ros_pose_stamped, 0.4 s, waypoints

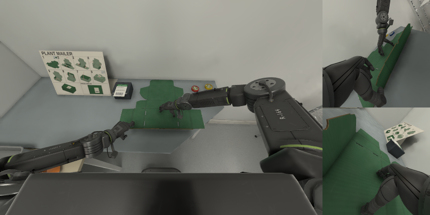R 494 -39 13, 2 2 -100, 41 91 3, 81, tips 14 -10 102, 18 89 104, 3 90 105, -11 90 102, -24 88 86. L 341 171 80, 24 -17 -96, -79 53 -29, 31, tips 13 -9 91, 13 -70 91, 5 -37 62, -9 -34 55, -18 -33 50. Base. Head 0 56. Camera 119 1 638, 56 0 -83, 0 -100 0
right_pose: {position: {x: 0.4940, y: -0.0391, z: 0.0127}, orientation: {x: 0.209, y: 0.978, z: 0.013, w: 0.006}}
right_gripper: {position: 0.0806}
right_thumb: {thumb_x: 0.0140, thumb_y: -0.0102, thumb_z: 0.1023}
right_index: {index_x: 0.0177, index_y: 0.0890, index_z: 0.1043}
right_middle: {middle_x: 0.0035, middle_y: 0.0904, middle_z: 0.1049}
right_ring: {ring_x: -0.0106, ring_y: 0.0899, ring_z: 0.1022}
right_little: {little_x: -0.0237, little_y: 0.0879, little_z: 0.0857}
left_pose: {position: {x: 0.3409, y: 0.1706, z: 0.0800}, orientation: {x: -0.465, y: 0.873, z: -0.132, w: 0.068}}
left_gripper: {position: 0.0314}
left_thumb: {thumb_x: 0.0128, thumb_y: -0.0092, thumb_z: 0.0910}
left_index: {index_x: 0.0130, index_y: -0.0697, index_z: 0.0913}
left_middle: {middle_x: 0.0050, middle_y: -0.0366, middle_z: 0.0624}
left_ring: {ring_x: -0.0085, ring_y: -0.0338, ring_z: 0.0554}
left_little: {little_x: -0.0181, little_y: -0.0329, little_z: 0.0502}
base: {forward: 0.0000, left: 0.0000, turn_left: 0.000}
head: {pan: 0.001, tilt: 0.977}

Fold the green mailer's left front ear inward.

right_pose: {position: {x: 0.4919, y: -0.0400, z: 0.0025}, orientation: {x: 0.208, y: 0.978, z: 0.000, w: 0.000}}
right_gripper: {position: 0.0723}
right_thumb: {thumb_x: 0.0104, thumb_y: -0.0057, thumb_z: 0.1034}
right_middle: {middle_x: 0.0036, middle_y: 0.0857, middle_z: 0.1072}
left_pose: {position: {x: 0.3183, y: 0.1962, z: 0.0316}, orientation: {x: -0.468, y: 0.879, z: -0.078, w: 0.041}}
left_gripper: {position: 0.0312}
left_thumb: {thumb_x: 0.0124, thumb_y: -0.0085, thumb_z: 0.0909}
left_index: {index_x: 0.0128, index_y: -0.0706, index_z: 0.0916}
left_middle: {middle_x: 0.0050, middle_y: -0.0366, middle_z: 0.0617}
left_ring: {ring_x: -0.0086, ring_y: -0.0339, ring_z: 0.0555}
left_little: {little_x: -0.0177, little_y: -0.0329, little_z: 0.0494}
